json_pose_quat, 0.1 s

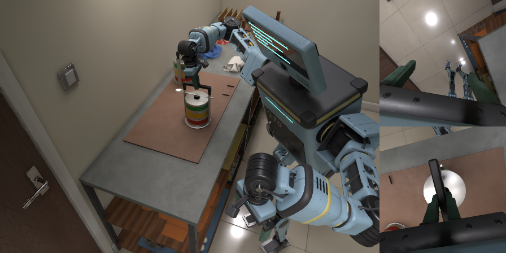R 305 -437 251, -15 14 -98, 71 70 -1, 15. L 498 340 358, 0 0 -100, 0 -100 0, 110. Base. Camera 779 627 1077, -27 -67 -69, -92 40 -4
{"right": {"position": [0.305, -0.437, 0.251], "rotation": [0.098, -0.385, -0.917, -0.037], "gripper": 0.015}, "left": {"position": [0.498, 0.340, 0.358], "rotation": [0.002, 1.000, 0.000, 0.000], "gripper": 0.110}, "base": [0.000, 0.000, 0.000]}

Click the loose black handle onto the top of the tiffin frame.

{"right": {"position": [0.305, -0.437, 0.241], "rotation": [0.099, -0.385, -0.917, -0.037], "gripper": 0.000}}
